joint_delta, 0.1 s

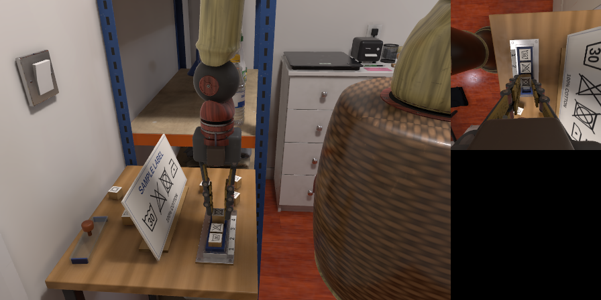R joints -10 13 66 96 0 6 -104, 390 65 64, 0 0 -100, 92 40 0, 25. Torso joints 446. Camera 116 547 483, 42 -79 -45, -88 -47 -1

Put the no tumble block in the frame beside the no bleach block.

R500508503493500495500494
